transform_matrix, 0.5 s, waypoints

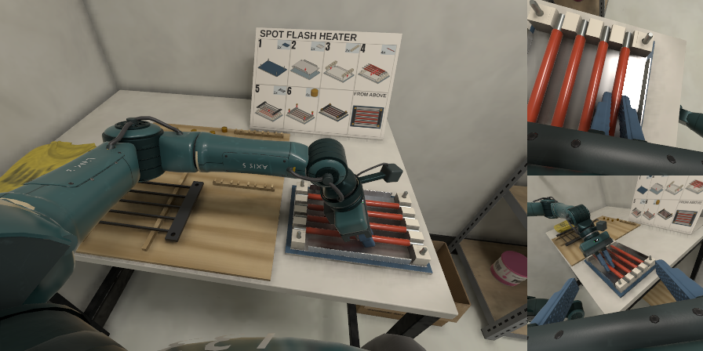R 436 -244 196, 29 91 -31, 95 -30 0, 110. L 459 -24 30, 14 -50 -85, -96 -29 1, 13. Base. Camera 104 36 471, 66 31 -68, 43 -90 0
right matrix: 0.089 0.954 0.285 0.436 0.293 -0.299 0.908 -0.244 0.952 0.003 -0.306 0.196; gripper: 0.110
left matrix: 0.247 -0.958 0.144 0.459 -0.814 -0.286 -0.505 -0.024 0.525 0.007 -0.851 0.030; gripper: 0.013
base: 0.000 0.000 0.000

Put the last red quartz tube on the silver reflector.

left matrix: 0.246 -0.958 0.148 0.459 -0.811 -0.287 -0.511 -0.024 0.532 0.005 -0.847 0.030; gripper: 0.028
